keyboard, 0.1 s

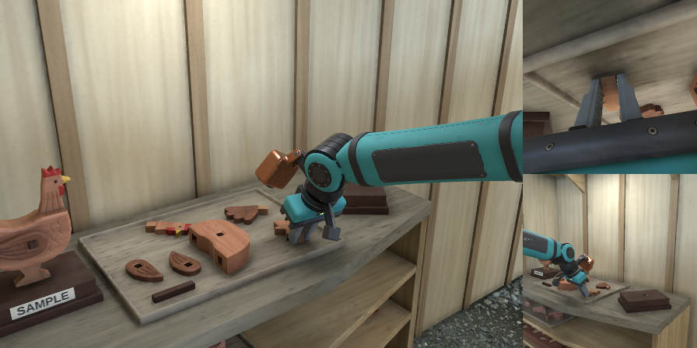R 70 542 986, -23 87 44, -88 1 -47, 19. Camera 565, 0 38 92, 100 1 0

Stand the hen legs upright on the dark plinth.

> r2 x19
